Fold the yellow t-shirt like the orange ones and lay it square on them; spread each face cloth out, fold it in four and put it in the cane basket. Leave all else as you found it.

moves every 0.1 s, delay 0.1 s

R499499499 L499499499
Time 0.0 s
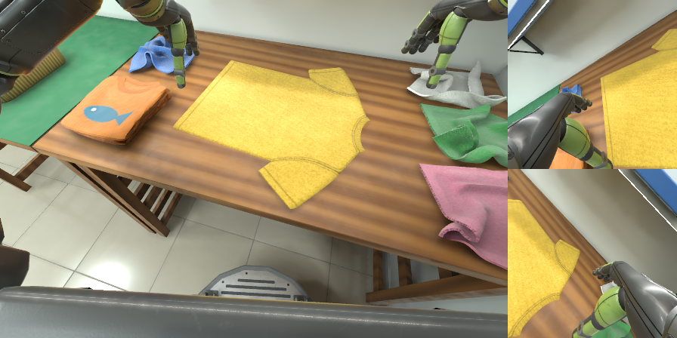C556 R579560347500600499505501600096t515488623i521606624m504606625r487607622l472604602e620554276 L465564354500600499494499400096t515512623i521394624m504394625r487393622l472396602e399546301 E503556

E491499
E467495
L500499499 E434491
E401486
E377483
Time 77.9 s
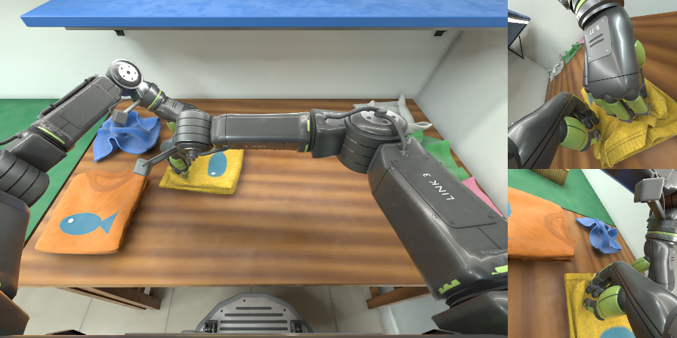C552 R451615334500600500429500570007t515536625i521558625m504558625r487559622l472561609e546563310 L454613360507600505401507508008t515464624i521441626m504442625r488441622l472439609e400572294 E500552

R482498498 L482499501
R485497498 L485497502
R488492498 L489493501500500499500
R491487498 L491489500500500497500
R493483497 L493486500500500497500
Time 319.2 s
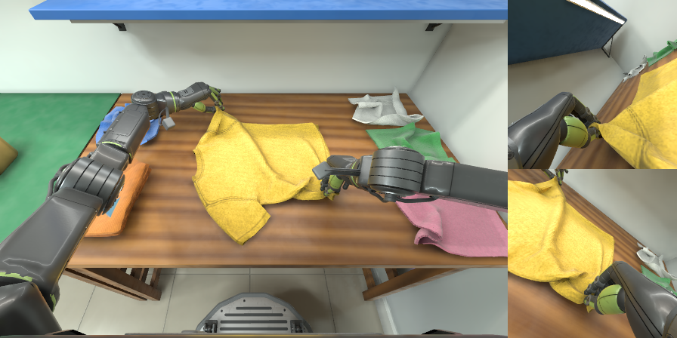C552 R545615320492600495499504600000t515540625i522553626m502547625r487547622l472549610e622564271 L471612398557575534436567462000t515460625i522448626m506452624r488453622l472413610e425584302 E500552

R511499493
R512499493500500502500
R512499492
R513499492500500502500
R513499492
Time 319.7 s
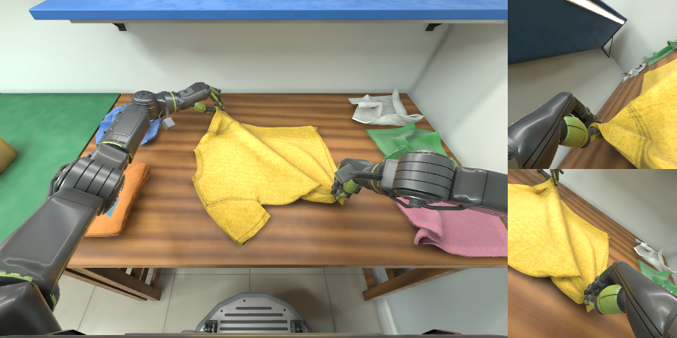C552 R552615317488599495499505600000t516541625i522553626m502548625r487547622l472549610e627561261 L471612398557575534436567462000t515460625i522448626m506452624r488453622l472413610e425584302 E500552

R500499499500500500500 L501498498
hold
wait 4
Lt505461478i496526487m499509495r500499500
Lt503477488i498513494m499498498r499492501l501502500
Lt500504498i499490500m498484501r498483501l501508500
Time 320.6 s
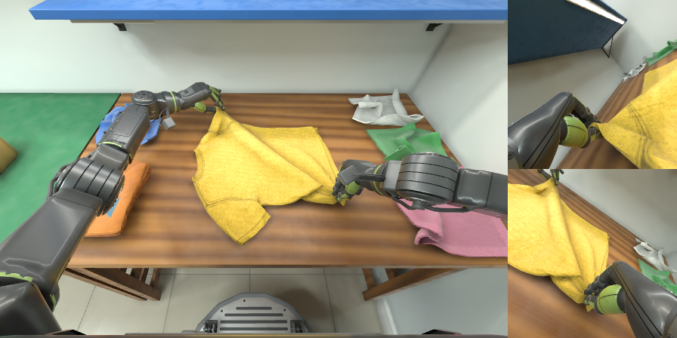C552 R552615317488599495499505600000t516541625i522553626m502548625r487547622l472549610e628561261 L471612398557575534436567462000t516461625i522448626m506452625r488453622l472413610e425584302 E500552

Lt499520500i499480499m499479501r500475500l501512500
Lt500524501i499480499m499476501r500480499l501507499
Lt500519501i500484499m500486500r500488500
Lt500506500i500494500r500495499l500498499
Li500499500
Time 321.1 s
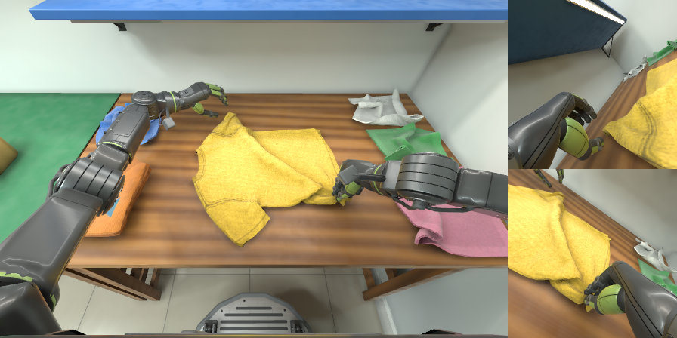C552 R552615317488599495499505600000t516541625i522553626m502547625r487547622l472549610e628561261 L471612398557575534436567462039t515481624i521426625m504427625r487427622l473425610e425584302 E500552

hold
Li500501500
L501498499
hold
hold
L501498499
L501497499
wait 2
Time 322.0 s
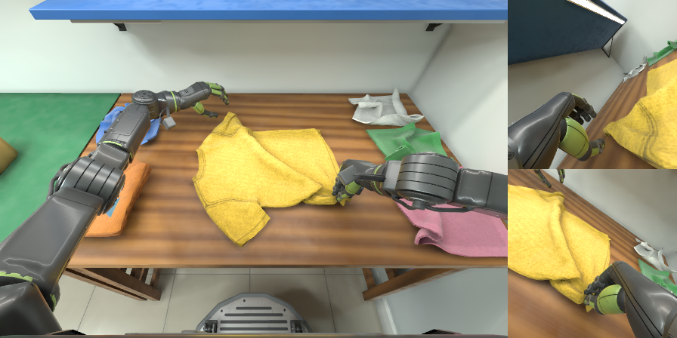C552 R552615317488599495499505600000t516541625i522553626m502547625r487547622l472549610e628561261 L471612399557575534436567462041t515481624i521426625m504425625r487425621l473423609e425584302 E500552

L501498499
hold
L501498499
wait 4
L491494495
L481490491
L476486485
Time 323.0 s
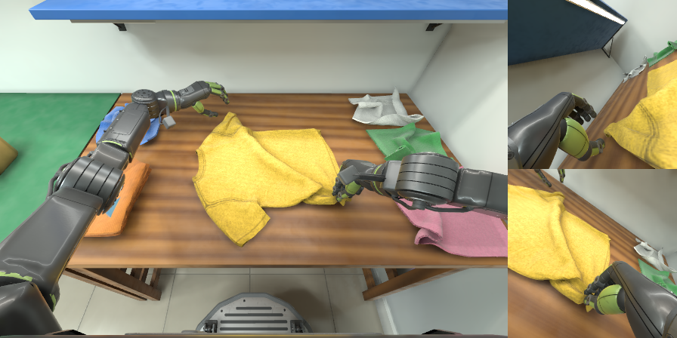C552 R552615317488599495499505600000t516541625i522553626m502547625r487547622l472549610e628561260 L470611398557575534436567462041t515481624i521426625m504425625r487425621l473423609e424584302 E500552

L478483480
L487480477499498501500
L498479475498495503500
L503478473496491505500
L505478471495488506500e460487478
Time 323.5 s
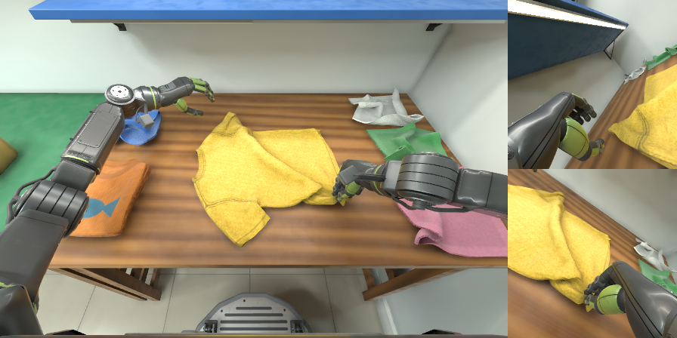C552 R552615317487599495499505600000t516541625i522553626m502547625r487547622l472549610e628561260 L462602388554577535436564459041t515481624i521426625m504425625r487425621l473423609e407589291 E500552

L507479470494487507500
L507482469493486507500
R500499499 L508487468493486506500
L508491468493487505500
L508494469493488505500
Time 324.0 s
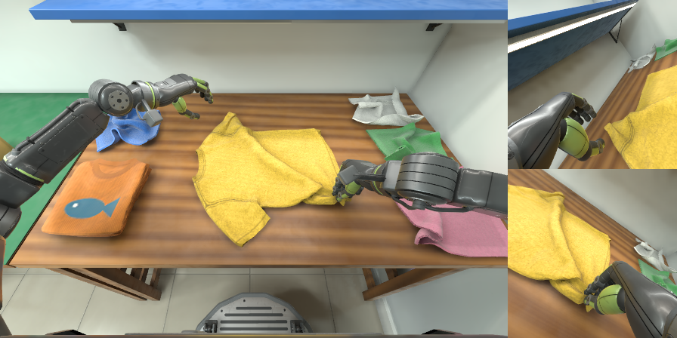C552 R552615317487599495499505600000t516541625i522553626m502547625r487547622l472549610e628561261 L464593373534587537441550437041t515481624i521426625m504425625r487425621l473423609e388579281 E500552

L508497470493489505500
L509498470493489505500
L510498469492488504500
L512498468492488504500
L513499467492489504500
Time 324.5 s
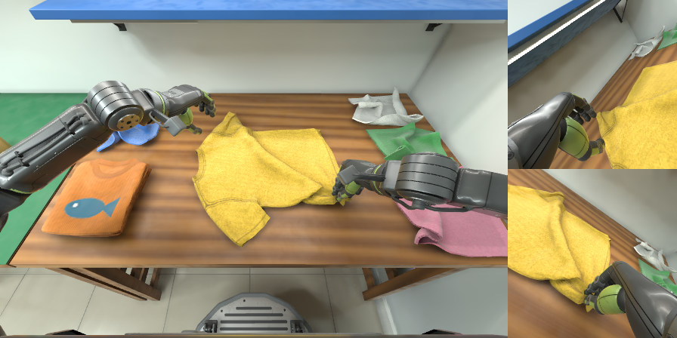C552 R552615317488599495499505600000t516541625i522553626m502547625r487547622l472549610e628561261 L468592356518593531453536419041t515481624i521426625m504425625r487425621l473423609e387578281 E500552

L514499467492490504500
L514499467492490504500
L513498470492490503500
L512499474493491502500
L509499479494494502500
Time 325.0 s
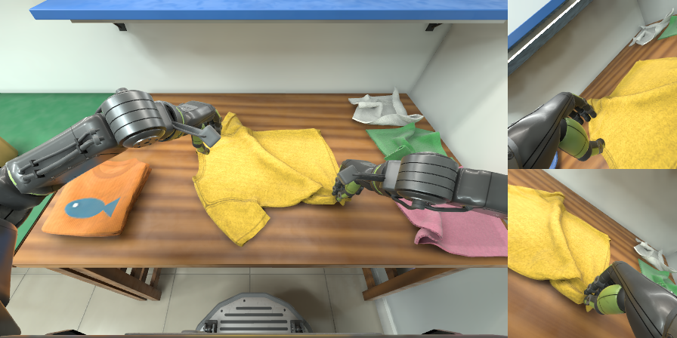C552 R552615317488599495499505600000t516541625i522553626m502547625r487547622l472549610e628561261 L474592339507598519469520407041t515481624i521426625m504425625r487425621l473423609e394578288 E500552

L506499485496496502500
L504499492
hold
hold
L500499499
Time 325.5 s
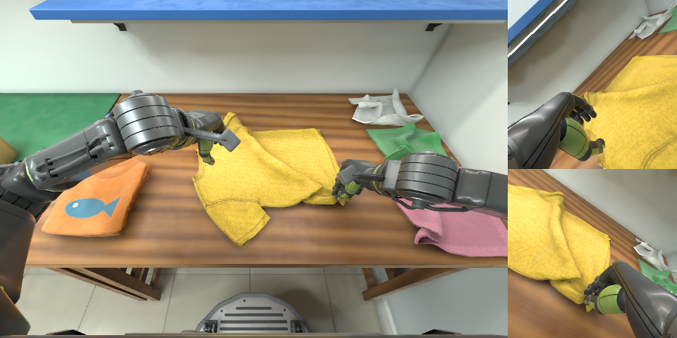C552 R552615317488599495499505600000t516541625i522553626m502547625r487547622l472549610e628561261 L477592333503599514475514404041t515481624i521426625m504425625r487425621l473423609e399578292 E500552

hold
R501499500 B499501500
R503499502 B498502500
R504499503 B496504500
R505498504 B494505500
R506497505 B492506500
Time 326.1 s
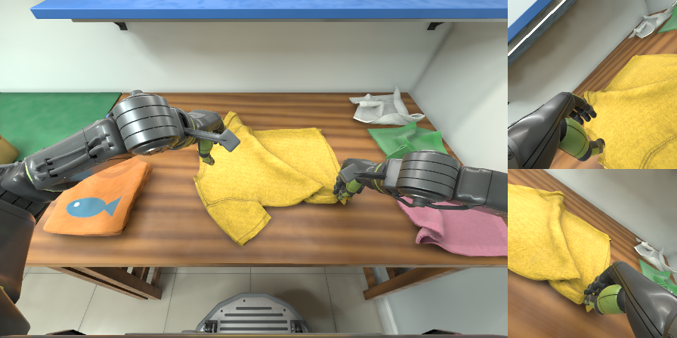C552 R553615318487599494499506600000t516541625i522553626m502547625r487547622l472549610e628561260 L477592332503599513475514404041t515481624i521426625m504425625r487425621l473423609e399578291 E500552

R508497506 B491507499
R510497507 B490509499
R500498497 B500500500
hold
hold
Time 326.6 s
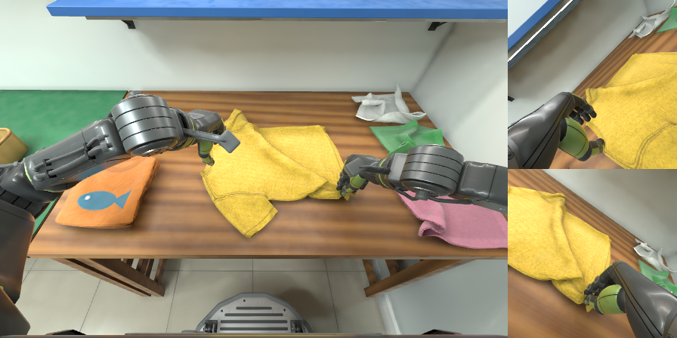C551 R555614321488599495499504600000t516541625i522553626m502547625r487547622l472549610e630561261 L478591333504599515475515405041t515481624i521426625m504425625r487425621l473423609e400578294 E500552

hold
hold
R501500499
hold
hold
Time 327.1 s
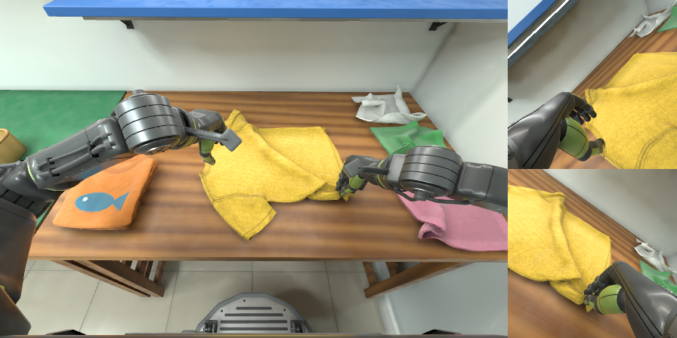C552 R555615321488599495499505600000t516541625i522553626m502547625r487547622l472549610e629561260 L478592333504599514475514404041t515481624i521426625m504425625r487425621l473423609e401578293 E500552

hold
hold
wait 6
R503500499
R505500499 B500503500
R508499499 B500505500
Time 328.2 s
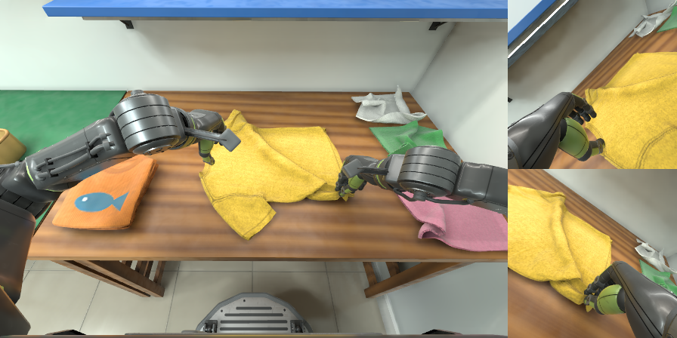C552 R555615320488599494499505600000t516541625i522553626m502547625r487547622l472549610e629561260 L478592333504599514475514404041t515481624i521426625m504425625r487425621l473423609e400578292 E500552

R509498498 B500507500
R511498497 B500509500
R513498497 B501512499
R513499498 B501514500
R513500500 B501515501
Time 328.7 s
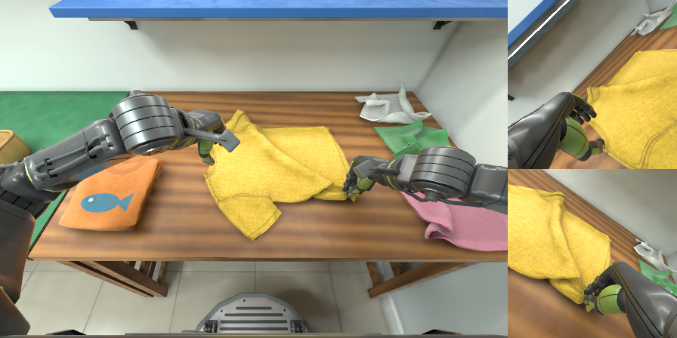C552 R560615320487599495499505600000t516541625i522553626m502547625r487547622l472549610e630559256 L477592332503599514475514404041t515481624i521426625m504425625r487425621l473423609e399578293 E500552

R513499500 B500515501
R514499499 B501515501
R515499498 B501515501
R515499498 B501515501
R514499499 B500515500
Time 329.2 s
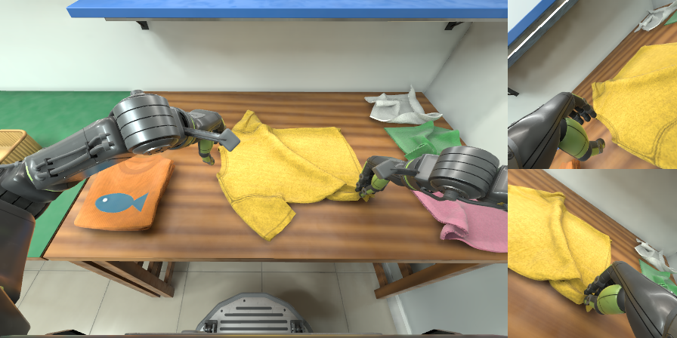C552 R568615320487599495499505600000t516541625i522553626m502547625r487547622l472549610e633557248 L477592333503599514475514404041t515481624i521426625m504425625r487425621l473423609e400578292 E500552

R512498499 B500514500
R511498498 B501512500
R509499498 B501510500
R509500500 B500508500
R506499500 B500506501
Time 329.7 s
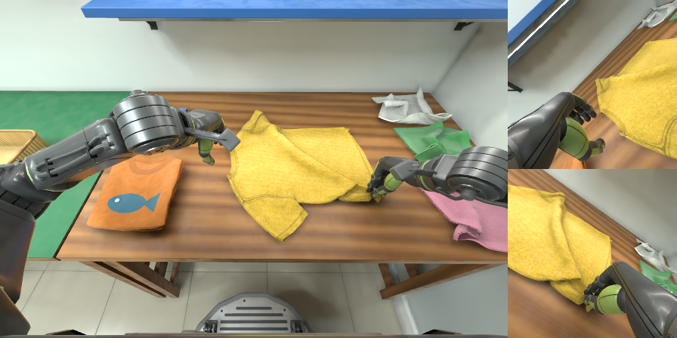C552 R574615319488599495499505600000t516541625i522553626m502547625r487547622l472549610e633555242 L477592333503599514475514404041t515481624i521426625m504425625r487425621l473423609e400578292 E500552

R503499499
R501499499
hold
hold
hold
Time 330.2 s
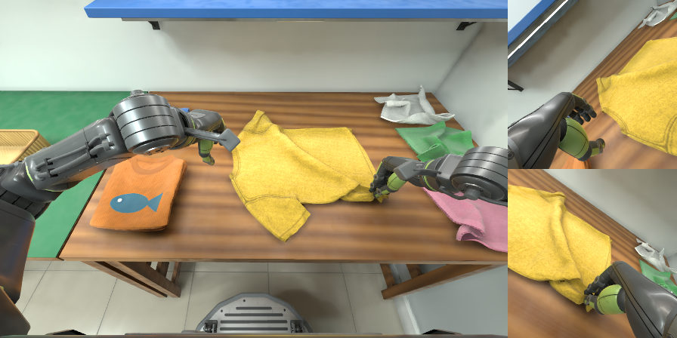C552 R576615319487599495499505600000t516541625i522553626m502547625r487547622l472549610e633554241 L477592333503599514475514404041t515481624i521426625m504425625r487425621l473423609e399578292 E500552

hold
L506501497499497500500
L514504495497493500500
L521508494496490501500
L526511493495489501500e535499520
